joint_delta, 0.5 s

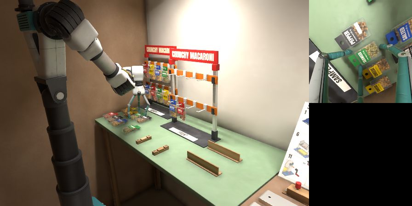R joints 38 -2 -54 67 31 -94 -60, 552 57 18, -5 1 -100, -33 94 3, 88, tips 0 -38 199, 66 38 199, -33 19 200. Torso joints 529. Base. Camera -374 -1014 572, 67 67 -32, 69 -72 -6

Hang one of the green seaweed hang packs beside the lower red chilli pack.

R498500499500498504500486t500506500i493496501m506497500 B500500500
